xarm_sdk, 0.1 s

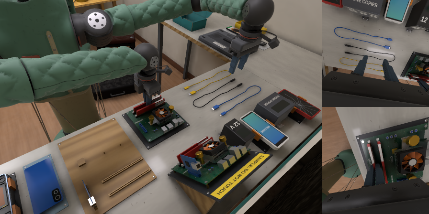R 450 347 42, 0 1 -100, 98 22 1, 4. L 518 689 171, 0 0 -100, 22 -98 0, 44. Camera 975 165 583, -64 29 -71, 39 92 3
right.set_servo_cartesian([450.2, 347.2, 42.3, 179.6, -0.7, 102.7])
right.set_gripper_position(31)
left.set_servo_cartesian([517.9, 688.8, 170.7, 179.9, 0.0, 12.7])
left.set_gripper_position(337)

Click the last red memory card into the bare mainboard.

right.set_servo_cartesian([450.5, 346.6, 23.0, 179.9, -0.4, 102.7])
right.set_gripper_position(0)
left.set_servo_cartesian([519.1, 689.6, 169.9, 179.9, 0.2, 12.7])
